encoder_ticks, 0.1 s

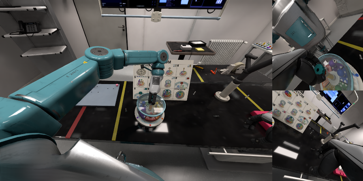R joints 64 84 -62 135 58 -69 56, 394 -325 201, 0 0 -100, 100 0 0, 40, tips 15 19 125, 21 74 125, 4 75 125. L joints 92 11 -101 57 129 -99 -120, 444 80 161, -1 -2 -100, 97 25 -1, 30, tips 16 -24 124, 24 -69 125, 6 -71 125. Torso joints 453. Base. Head 23 45. Camera 104 32 562, 65 27 -71, 39 -92 0
2774,3005,1343,3589,2708,1262,2686,40,15,19,125,21,74,125,4,75,125,3097,2174,900,2697,3512,918,682,30,16,-24,124,24,-69,125,6,-71,125,453,0,0,2048,2309,2562

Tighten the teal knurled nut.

2773,3007,1342,3589,2708,1266,2686,40,15,19,125,21,74,125,4,75,125,3103,2074,877,2628,3417,787,418,16,17,-51,115,22,-56,121,5,-57,120,453,0,0,2048,2310,2562
